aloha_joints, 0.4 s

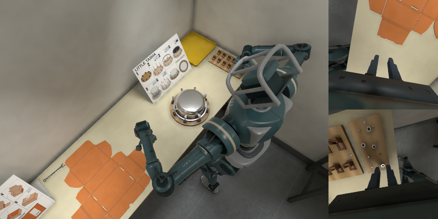R joints 42 80 -65 108 76 -72 110, 358 -411 53, -1 0 -100, -99 -15 1, 18. L joints 78 92 -85 115 87 -84 131, 339 441 165, 0 1 -100, 95 30 0, 26. Torso joints 474. Base. Camera -118 605 1381, 40 -27 -88, -65 -76 -6
[1.367, 1.608, -1.489, 2.015, 1.518, -1.463, 2.290, 0.24, 0.742, 1.401, -1.140, 1.892, 1.328, -1.255, 1.918, 0.17, 0.474, 0.000, 0.000, 0.000]

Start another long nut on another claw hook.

[1.367, 1.608, -1.489, 2.015, 1.517, -1.463, 2.290, 0.24, 0.726, 1.388, -1.150, 1.879, 1.308, -1.232, 1.921, 0.17, 0.474, 0.000, 0.000, 0.000]
